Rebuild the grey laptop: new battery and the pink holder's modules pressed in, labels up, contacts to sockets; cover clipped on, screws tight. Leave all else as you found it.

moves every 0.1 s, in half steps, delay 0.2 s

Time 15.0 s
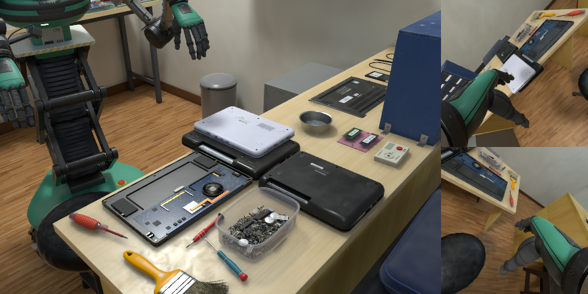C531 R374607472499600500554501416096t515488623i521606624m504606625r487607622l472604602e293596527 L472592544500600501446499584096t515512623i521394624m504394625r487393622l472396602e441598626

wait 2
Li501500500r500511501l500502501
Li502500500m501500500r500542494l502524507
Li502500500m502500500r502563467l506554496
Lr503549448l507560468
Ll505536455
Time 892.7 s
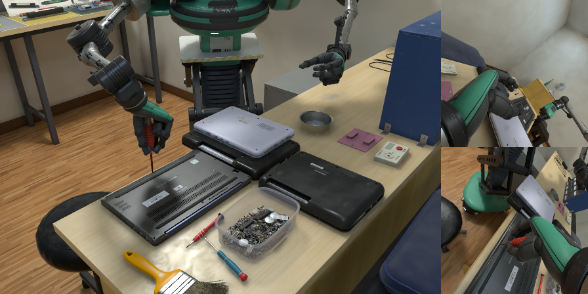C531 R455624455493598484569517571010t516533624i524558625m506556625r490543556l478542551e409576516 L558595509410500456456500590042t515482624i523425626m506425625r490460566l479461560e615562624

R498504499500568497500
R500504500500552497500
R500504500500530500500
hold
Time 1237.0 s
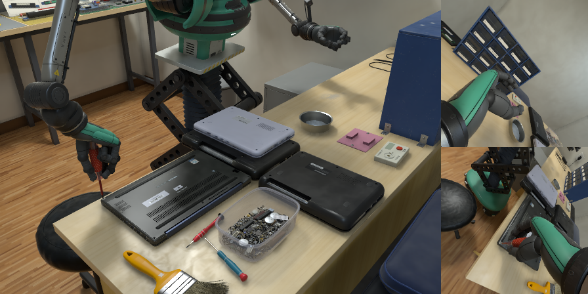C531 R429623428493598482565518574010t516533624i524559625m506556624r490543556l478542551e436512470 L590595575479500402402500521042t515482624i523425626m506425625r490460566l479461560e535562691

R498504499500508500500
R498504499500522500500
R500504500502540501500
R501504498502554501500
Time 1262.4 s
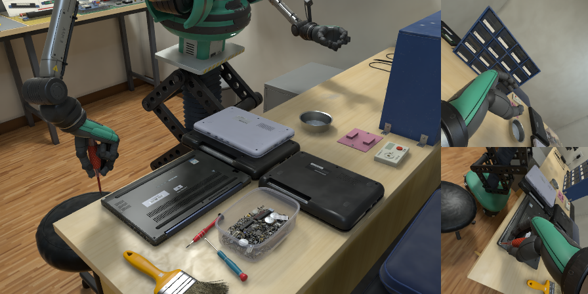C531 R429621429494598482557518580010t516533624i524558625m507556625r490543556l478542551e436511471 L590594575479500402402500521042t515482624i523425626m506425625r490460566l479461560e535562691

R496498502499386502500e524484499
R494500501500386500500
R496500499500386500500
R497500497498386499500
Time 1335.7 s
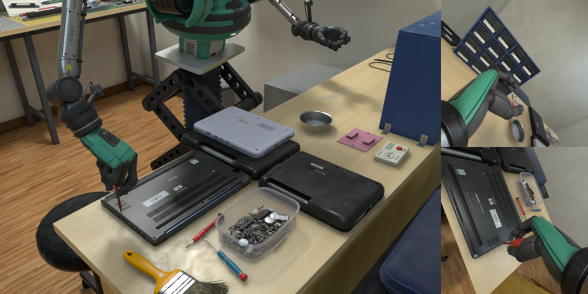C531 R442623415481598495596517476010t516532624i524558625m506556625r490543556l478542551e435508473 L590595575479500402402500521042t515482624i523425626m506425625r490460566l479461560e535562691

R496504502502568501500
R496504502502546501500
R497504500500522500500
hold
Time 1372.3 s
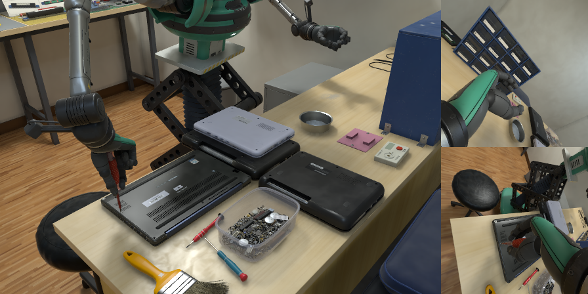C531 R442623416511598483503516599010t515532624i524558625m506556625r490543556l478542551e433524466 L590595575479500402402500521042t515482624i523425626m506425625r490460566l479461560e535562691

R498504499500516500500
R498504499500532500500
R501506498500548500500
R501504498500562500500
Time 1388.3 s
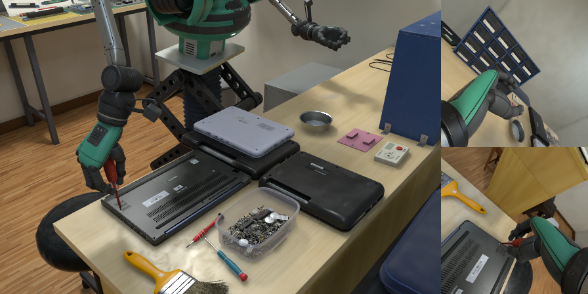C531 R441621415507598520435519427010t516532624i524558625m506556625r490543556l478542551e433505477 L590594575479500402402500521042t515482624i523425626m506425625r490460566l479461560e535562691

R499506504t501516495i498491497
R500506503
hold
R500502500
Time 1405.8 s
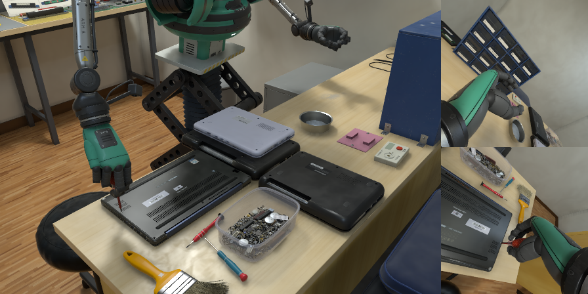C531 R442623415482598507560516422010t516532624i524558625m506556625r490543556l478542551e433504478 L590594575479500402402500521042t515482624i523425626m506425625r490460566l479461560e535562691

R502492501499414502500
R500500503500394500500
R502500501498390499500
R499500502498388499500
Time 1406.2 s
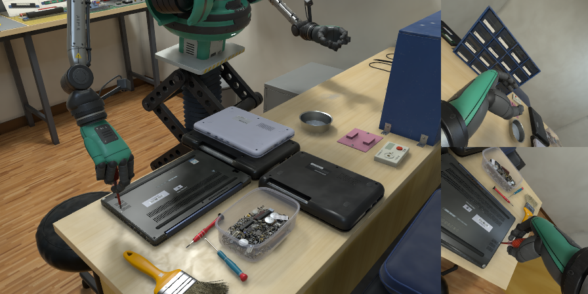C531 R442621415480598500582517445010t516532624i524558625m506556625r490543556l478542551e432505478 L590595575479500402402500521042t515482624i523425626m506425625r490460566l479461560e535562691

R500500503500388500500
R500500503499388502500
R499500502499388502500
R499500502499390502500
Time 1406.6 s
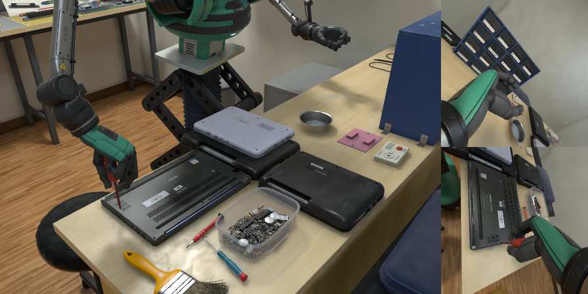C531 R442621415486598486596517521010t516532624i524558625m506556625r490543556l478542551e430513474 L590594575479500402402500521042t515482624i523425626m506425625r490460566l479461560e535562691

R496500502500390500500
R497500500500388500500
R497500500499388502500
R497500500497390500500
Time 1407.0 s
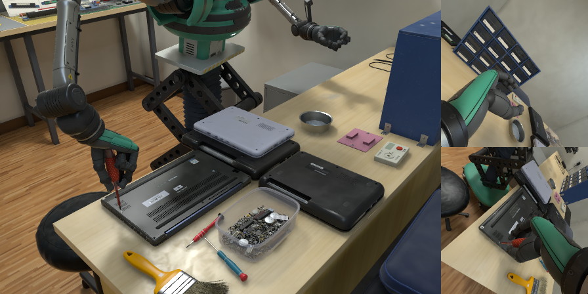C531 R442621415501598479551517584010t516532624i524558625m506556625r490543556l478542551e431520469 L590594575479500402402500521042t515482624i523425626m506425625r490460566l479461560e535562691

R497500500497390500500
R498500499499388502500
R498498499499388502500
R498498496499390502500
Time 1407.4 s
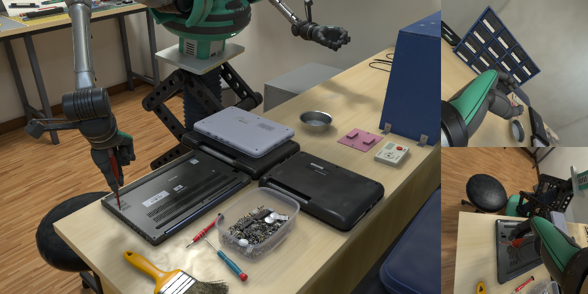C531 R442621416515598484483518597010t516532624i524558625m506556625r490543556l478542551e433522467 L590594575479500402402500521042t515482624i523425626m506425625r490460566l479461560e535562691

R498500496498390499500
R500500497498388499500t501516495
R500500497498388499500
R501500498497390500500
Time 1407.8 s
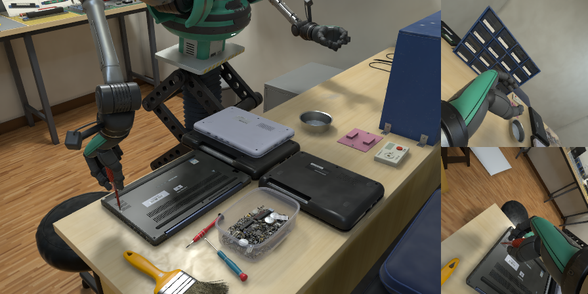C531 R441621415521598502413518546010t516532624i524558625m506556625r490543556l478542551e435518468 L590595575479500402402500521042t515482624i523425626m506425625r490460566l479461560e535562691

R501500498497390500500
R504500498498390499500
R504500498500398500500
R503500500500434500500
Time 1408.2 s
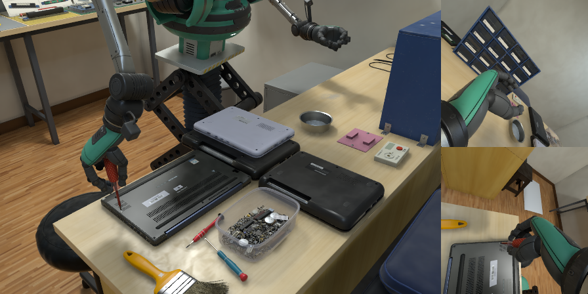C531 R441621415513598517407518467010t516532624i524558625m506556625r490543556l478542551e435510473 L590595575479500402402500521042t515482624i523425626m506425625r490460566l479461560e535562691

hold
hold
hold
R498504499
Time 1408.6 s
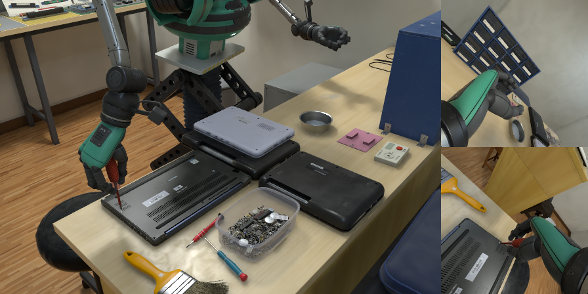C531 R441621415503597522434519427010t516532624i524558625m506556625r490543556l478542551e434506476 L590594575479500402402500521042t515482624i523425626m506425625r490460566l479461560e535562691

R498508499
R498508499
R501506498
R500504500
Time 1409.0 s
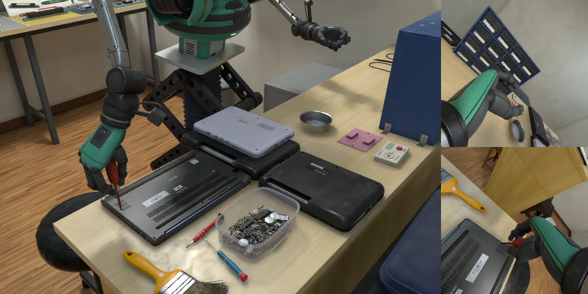C531 R441622415504598522434519428010t516532624i524558625m506556625r490543556l478542551e434507476 L590595575479500402402500521042t515482624i523425626m506425625r490460566l479461560e535562691

hold
hold
hold
hold
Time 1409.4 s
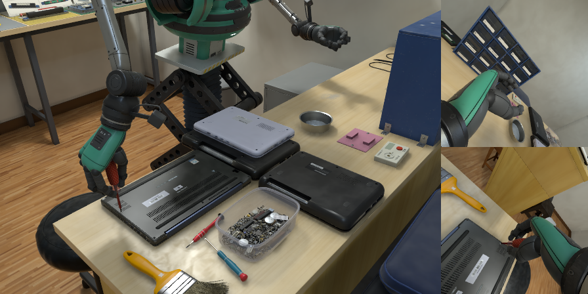C531 R441623415504598522434519428010t516532624i524558625m506556625r490543556l478542551e434507475 L590595575479500402402500521042t515482624i523425626m506425625r490460566l479461560e535562691

R500502500500502500500
R500502500500514500500
R500502500500530500500
R499504502500548500500
R499504502500562500500
R499504502500576500500
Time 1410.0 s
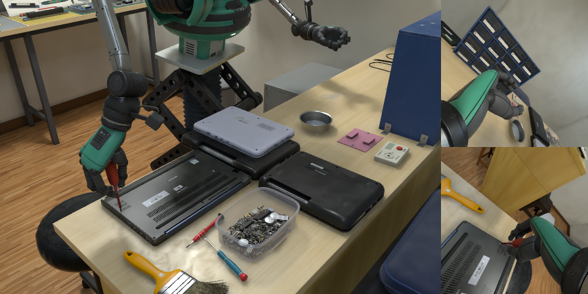C531 R441623415506598521426518435010t516532624i524558625m506556625r490543556l478542551e434508474 L590595575479500402402500521042t515482624i523425626m506425625r490460566l479461560e535562691

R499504502503586500500
R500504503503588500500
R500504503500586500500
R500504503500574500500
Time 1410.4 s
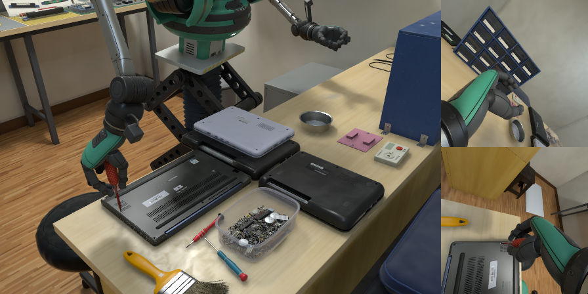C531 R441623415516598515404518481010t515532624i524558625m506556625r490543556l478542551e435513471 L590595575479500402402500521042t515482624i523425626m506425625r490460566l479461560e535562691

R500504503501558498500
R500504500501534498500
hold
hold
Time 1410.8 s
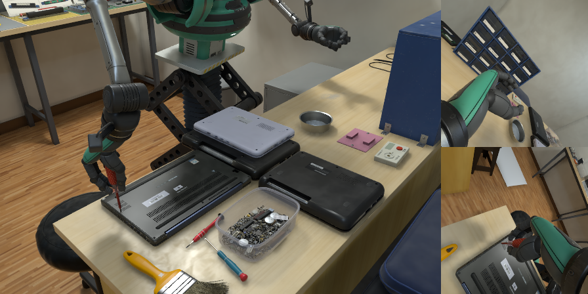C531 R441623416521598505407519532010t516532624i524558625m506556625r490543556l478542551e434518468 L590595575479500402402500521042t515482624i523425626m506425625r490460566l479461560e535562691

R503504500500502500500
R502504501500516500500
R502504501500532500500
R502504501500548500500
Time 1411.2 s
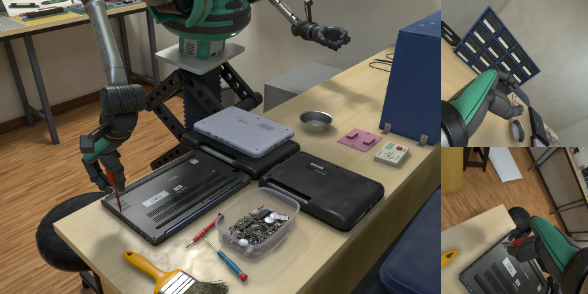C531 R441623416522598504409519537010t516532624i524558625m506556625r490543556l478542551e434518468 L590595575479500402402500521042t515482624i523425626m506425625r490460566l479461560e535562691

R502504501500562500500
R502504501501576498500t503516495
R503504503503586500500
R504506501503588500500
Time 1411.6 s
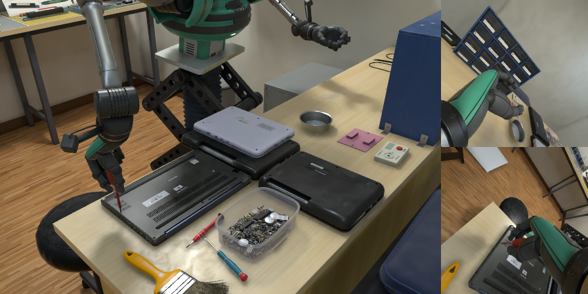C531 R441623416521598496426519564010t516532624i524558625m506556625r490543556l478542551e434521467 L590595575479500402402500521042t515482624i523425626m506425625r490460566l479461560e535562691

R504504501500586500500
R502504501500574500500
R502504501501558498500
R500504500501534498500
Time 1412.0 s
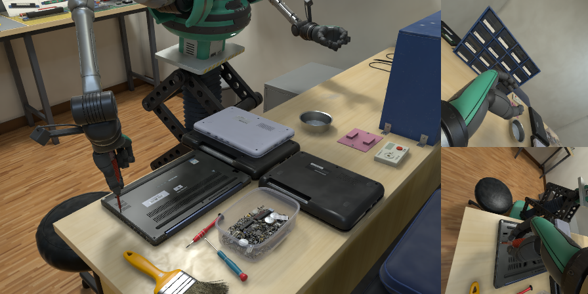C531 R442623416515598485477519596010t516532624i524558625m506556625r490543556l478542551e433524466 L590595575479500402402500521042t515482624i523425626m506425625r490460566l479461560e535562691

hold
hold
R500504500500504500500
R501504498500516500500
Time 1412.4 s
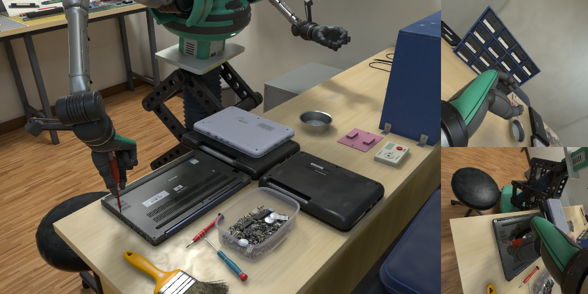C531 R442623416511598481504519598010t516532624i524558625m506556625r490543556l478542551e432523467 L590595575479500402402500521042t515482624i523425626m506425625r490460566l479461560e535562691

R501504498500530500500
R503504500500548500500
R503504500500562500500
R503504500501576498500
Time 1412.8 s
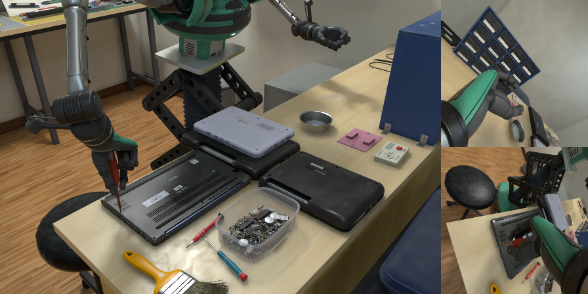C531 R442623416509598480515519597010t516532624i524558625m506556625r490543556l478542551e432523467 L590595575478500402402500522042t515482624i523425626m506425625r490460566l479461560e535562691

R503504500501586498500
R504504498503590500500
R504504498503586500500
R503504500501574498500
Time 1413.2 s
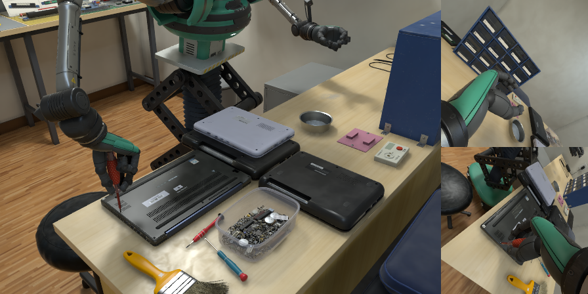C531 R442623416498597478561519577010t516532624i524558625m506556625r490543556l478542551e430520469 L590595575479500402402500521042t515482624i523425626m506425625r490460566l479461560e535562691

R500504500500558500500
R500504500500534500500
hold
hold
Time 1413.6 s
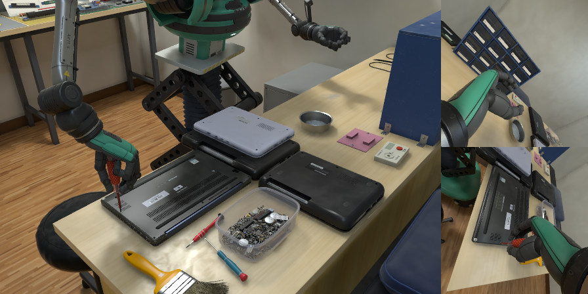C531 R443623415487598482592519535010t516532624i524558625m506556625r490543556l478542551e430515472 L590595575479500402402500521042t515482624i523425626m506425625r490460566l479461560e535562691

R500504500501502498500
R500504500501516498500
R501504498500532500500
R501504498502548501500
